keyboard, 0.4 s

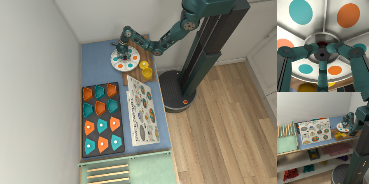R -181 1054 736, 0 100 0, 80 -1 59, 24, tips 0 -19 151, 15 8 151, -22 13 153. Base. Camera 1117, -6 93 37, 100 6 0

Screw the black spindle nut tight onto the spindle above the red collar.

> f6 x14 thumb 0 -20 13 index 23 14 21 middle -26 16 22
